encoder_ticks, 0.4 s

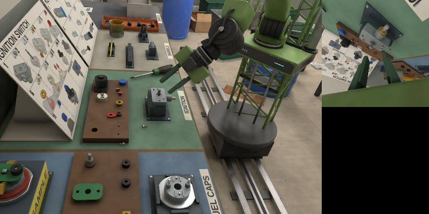R joints -11 41 100 -80 31 70, 994 59 102, 56 -40 -73, -3 86 -50, 34. Torso joints 592. Base. Camera 1558 520 559, -62 -51 -59, -69 71 11
1922,2520,3185,1133,2396,2841,34,592,0,0,2048

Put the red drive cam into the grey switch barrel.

1937,2536,3138,1096,2398,2415,34,592,0,0,2048
